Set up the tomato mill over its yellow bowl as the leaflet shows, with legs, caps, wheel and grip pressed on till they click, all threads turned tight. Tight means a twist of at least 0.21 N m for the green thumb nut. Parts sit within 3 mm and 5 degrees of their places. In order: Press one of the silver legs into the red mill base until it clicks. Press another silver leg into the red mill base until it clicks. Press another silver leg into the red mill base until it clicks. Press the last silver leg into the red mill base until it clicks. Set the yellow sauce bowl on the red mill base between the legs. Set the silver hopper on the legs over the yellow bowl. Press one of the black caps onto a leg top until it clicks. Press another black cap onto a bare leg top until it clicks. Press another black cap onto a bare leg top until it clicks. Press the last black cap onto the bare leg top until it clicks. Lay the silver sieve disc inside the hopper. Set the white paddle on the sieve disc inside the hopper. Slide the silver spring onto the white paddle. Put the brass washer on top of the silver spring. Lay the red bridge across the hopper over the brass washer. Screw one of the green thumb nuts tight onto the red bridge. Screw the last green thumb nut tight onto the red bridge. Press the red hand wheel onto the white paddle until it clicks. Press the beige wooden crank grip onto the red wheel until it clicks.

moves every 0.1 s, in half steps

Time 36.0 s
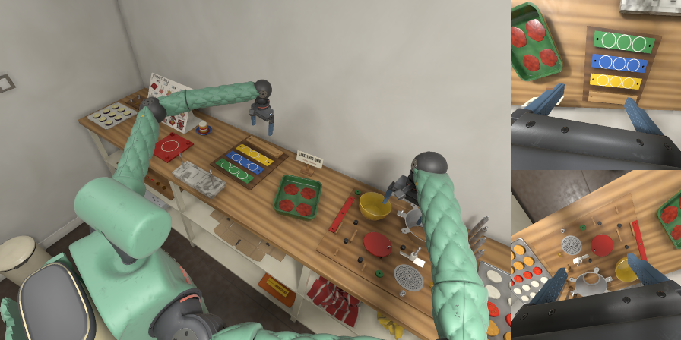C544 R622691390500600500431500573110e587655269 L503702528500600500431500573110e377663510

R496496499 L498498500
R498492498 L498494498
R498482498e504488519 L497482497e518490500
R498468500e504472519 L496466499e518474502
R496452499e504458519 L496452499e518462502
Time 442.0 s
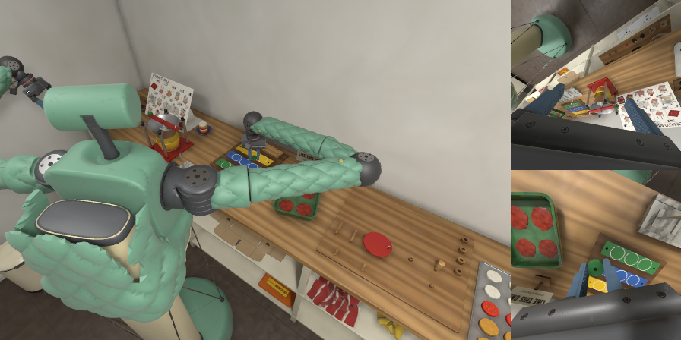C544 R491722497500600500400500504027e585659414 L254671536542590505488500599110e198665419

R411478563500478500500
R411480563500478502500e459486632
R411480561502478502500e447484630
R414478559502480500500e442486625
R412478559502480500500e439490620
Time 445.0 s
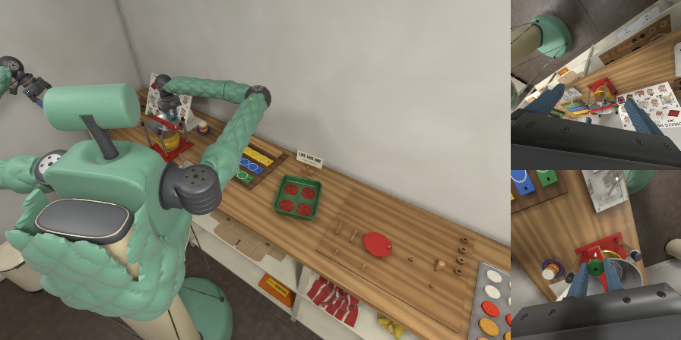C544 R381711562500600500430500429027e500652515 L254671536542590505488500599110e198665419

hold
R503496497
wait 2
R503500497
R503504497
R503508497
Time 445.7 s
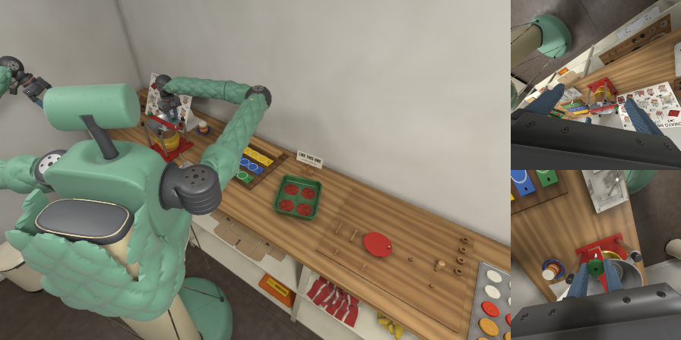C544 R381712562500600500430500429027e500653515 L254671536542590505488500599110e198665419

R503508497
R503508497
R501508496
R501508496
R503508497
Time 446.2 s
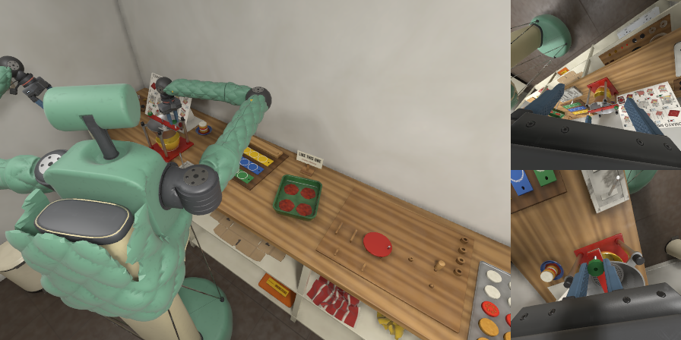C544 R381715562500600500430500429027e500654515 L254671536542590505488500599110e198665419

R503508497
R503510497
R502510498
R502506498
R501504496
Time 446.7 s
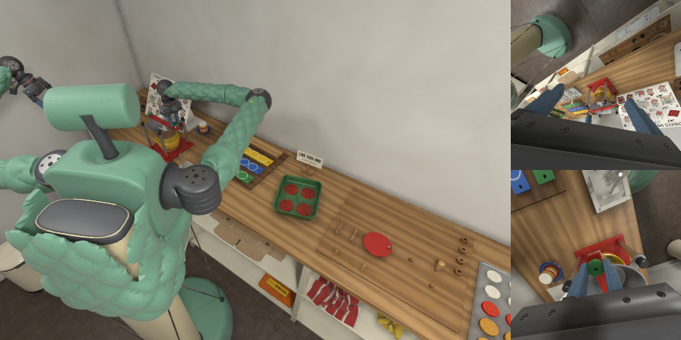C544 R382718562500600500430500429027e500656515 L254671536542590505488500599110e198665419

R501504496
hold
R502504498
R503506497
R503508497
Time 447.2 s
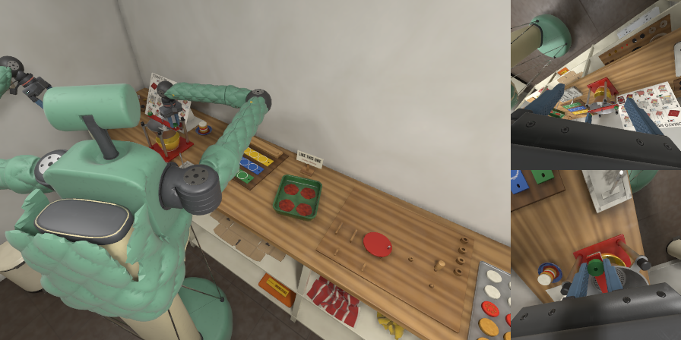C544 R382720562500600500430500429027e500657515 L254671536542590505488500599110e198665419

R500508498
R500510498
hold
R503500497
hold
hold
R502498498
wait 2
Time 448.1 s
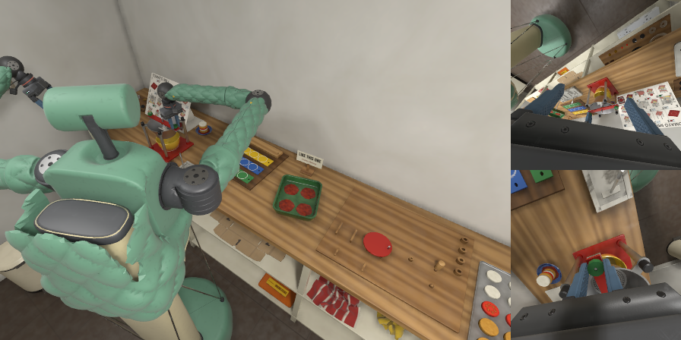C544 R382722562500600500430500429027e500658515 L254671536542590505488500599110e198665419

hold
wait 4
R503498497500546500504
R503500497500592500500
R503500497500612500500
R503500497500614498500
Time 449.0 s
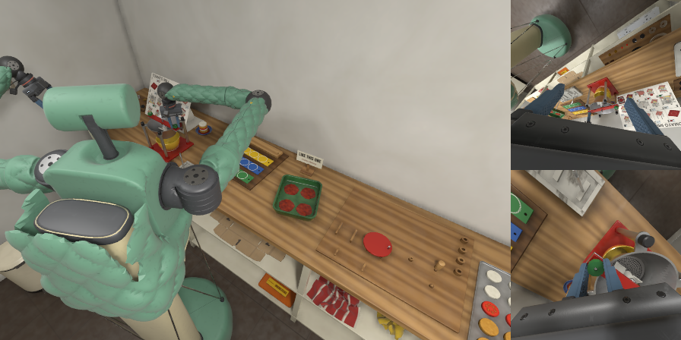C544 R382722562500600500403500474027e500658515 L254671536542590505488500599110e198665419

R503500497500614498500
R503500497500616500500e489500504
R501500496500614500500
R503500497500612498500
R503500497500612500500
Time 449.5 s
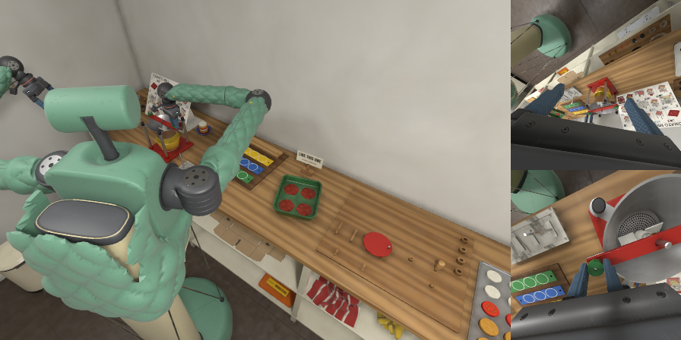C544 R382722562500600500436500577027e500657515 L254671536542590505488500599110e198666419

R503500497500612500500
R503500497500612498500
R503500497500612500500
R501500496500614500500
R501500496500614500500e487498505
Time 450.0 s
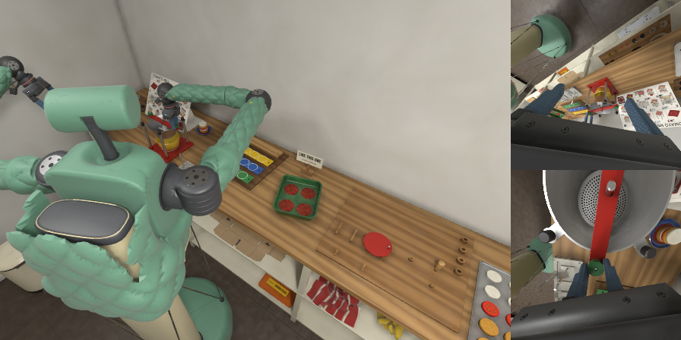C544 R382722561500600500534500594027e500657515 L254671536542590505488500599110e198666419

R503500497500612500500
R503500497500612500500
R503500497500612500500
R502500498500614500500
R502500498500614500500e482498506
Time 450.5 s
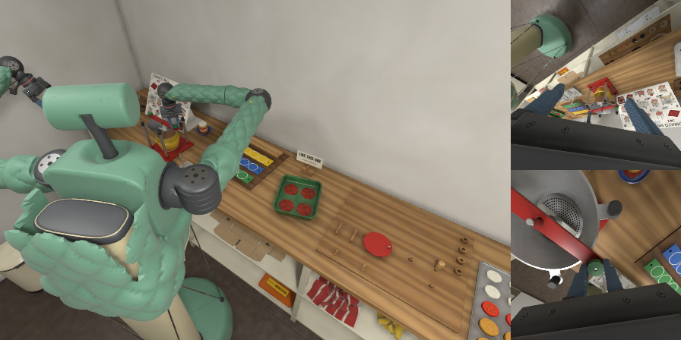C544 R382722561500600500598500518027e500656515 L254671536542590505488500599110e198665419

R503500497500616500500
R503500497500612500500
R502500498500612500500
R503500497500614500500
R503498497500614500500e485494505
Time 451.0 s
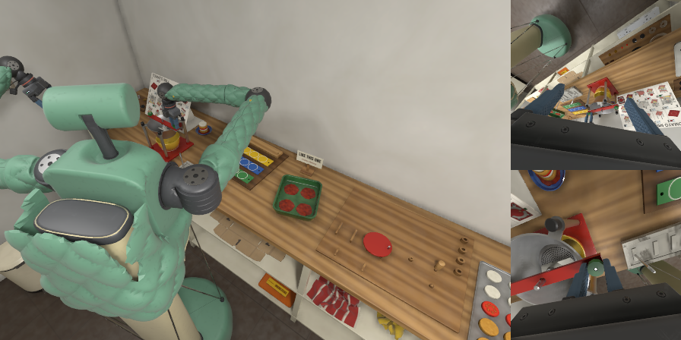C544 R382722561500600500574500432027e500655515 L254671536542590505488500599110e198665419

R503498497500614500500
R503498497500608500511
R503498497500570500500
hold
R500498498500504500500
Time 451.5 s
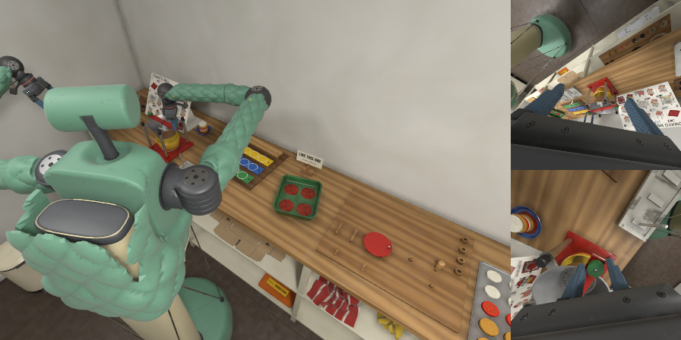C544 R382722561500600500510500401038e500653515 L254671536542590505488500599110e198666419

R500496498500494500500
R501496496500456500500
R501496496500416500500
R503498497500394500500
R502498498500394500500
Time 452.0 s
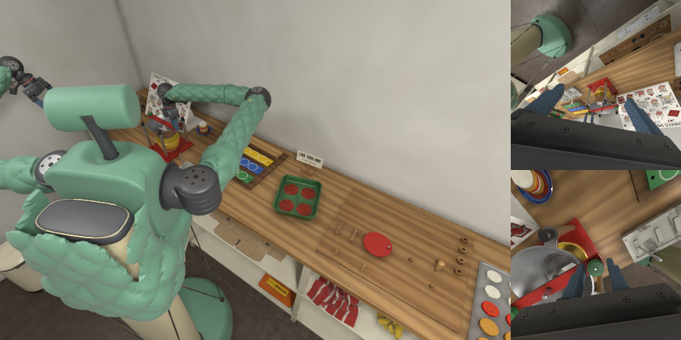C544 R382722561500600500565500424038e499654515 L254671536542590505488500599110e198666419

R502498498500394500500
R503498497500394500500
R501496496500394500500
R500496498500392500500e487506505
R500496498500390502500
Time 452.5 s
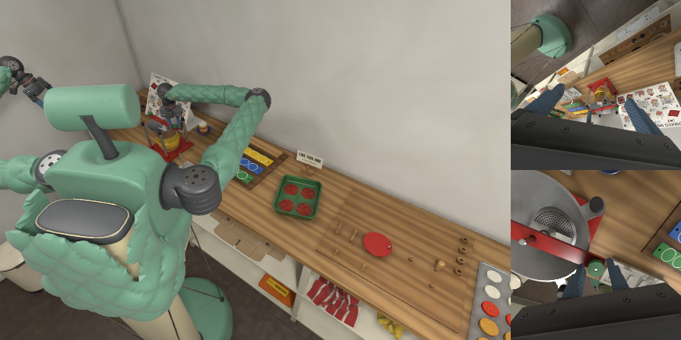C544 R382722561501600500600499502038e499656516 L254671536542590505488500599110e198665419

R503496497500392502500
R503498497500394500500
R502496498500394500500
R500498498500392500500
R503498497500394500500e487506505
